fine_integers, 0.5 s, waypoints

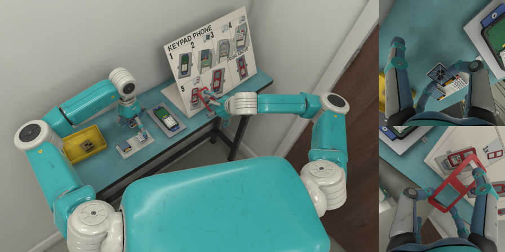R 470 -133 69, 58 21 -79, 42 -90 8, 42, tips 0 -27 122, 75 0 121, 0 28 123, -75 0 121. L 485 184 42, 0 0 -100, 49 -87 0, 31, tips 0 22 111, 85 0 117, 0 -22 111, -84 0 117. Base. Camera -126 124 855, 56 -15 -82, -20 -98 4
46956,-13284,6927,-28278,-6703,-9907,4202,0,-2724,12234,7535,0,12145,0,2818,12311,-7537,0,12143,48526,18415,4186,-30391,-7906,-14,3077,0,2245,11094,8492,0,11718,0,-2171,11111,-8443,0,11718,0,0,0

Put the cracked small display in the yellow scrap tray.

46945,-13285,6936,-28282,-6698,-9911,2684,0,-1004,11547,7502,0,12159,0,372,11283,-7504,0,12157,44891,29948,4446,-30197,-8573,2,1614,0,2037,11047,8839,0,11480,0,-1810,10931,-8833,0,11461,-1,1,0
